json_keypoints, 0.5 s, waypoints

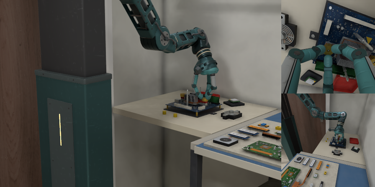R 523 -64 70, 0 0 -100, 29 96 1, 15, tips 0 -15 152, 14 8 152, -14 8 153. Base. Camera -990 -1037 496, 73 64 -23, 66 -75 -1
{"arm": {"points": [522.6, -64.9, 190.4, 518.2, -81.2, 70.3, 528.2, -47.6, 70.5], "thumb": [0.0, -15.2, 152.3], "index": [14.3, 8.2, 152.5], "middle": [-13.8, 8.0, 152.9]}, "base": [0.0, 0.0, 0.000]}

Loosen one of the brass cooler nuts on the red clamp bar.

{"arm": {"points": [521.1, -65.7, 184.4, 534.5, -76.2, 64.4, 508.9, -55.2, 64.3], "thumb": [0.0, -15.3, 152.5], "index": [12.2, 7.2, 152.4], "middle": [-12.8, 7.0, 151.9]}, "base": [0.4, 0.0, 0.000]}
